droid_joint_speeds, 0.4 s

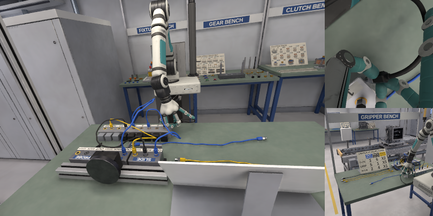R joints 3 19 131 27 33 -23, 452 44 50, 1 24 -97, 100 -6 0, 12, tips 0 -14 131, 100 -32 140, 8 12 132, -5 13 132, -98 -32 141. Torso joints 659. Base. Camera 1152 87 473, -90 -14 -41, -10 99 -11

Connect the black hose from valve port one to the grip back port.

[0.01, -0.01, 0.00, -0.01, 0.01, 0.00, 1.00, 0.000, 0.000, 0.000, 0.000, 0.000, 0.000, 0.000, 0.000, 0.000, 0.000, 0.000, 0.000, 0.000, 0.000, 0.000, 0.000, 0.000, 0.000, 0.000]
